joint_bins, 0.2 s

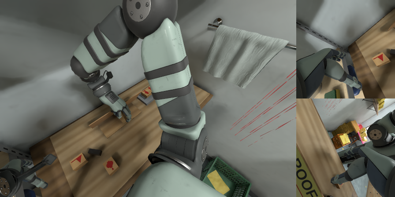R joints 156 13 13 114 37 -79 154, 334 -237 1058, -1 10 -99, -100 -4 0, 73, tips 13 -3 105, 20 82 105, 5 82 105, -8 34 55. L joints 153 12 56 132 52 -2 24, 411 60 1058, -1 0 -100, -100 -1 1, 81, tips 13 10 103, 18 -89 104, 3 -89 105, -11 -90 102. Torso joints 736. Base. Head -59 49. Camera 94 -68 1467, 34 -56 -75, -85 -52 0

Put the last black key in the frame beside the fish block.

106 125 161 121 121 135 149 231 128 128 128 128 128 128 128 128 128 128 128 128 128 128 128 128 128 128 128 255 128 128 128 128 128 128 128 128 128 128 128 128 128 128 128 128 128 128
